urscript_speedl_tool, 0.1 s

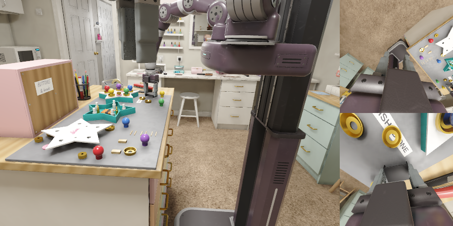R -114 319 1221, 1 100 -1, -86 1 51, 62. L -48 19 310, 0 100 0, -59 0 81, 41. Base. Camera 348, 1 35 94, 100 -2 0

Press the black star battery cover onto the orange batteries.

speedl(in_tool([0.030, 0.002, -0.060, -0.02, -0.04, 0.09]), a=5) # right
rq_move(122) # right
speedl(in_tool([0.000, 0.000, 0.000, 0.00, 0.00, 0.00]), a=5) # left
rq_move(142) # left
set_base([0.000, 0.000, 0.00])
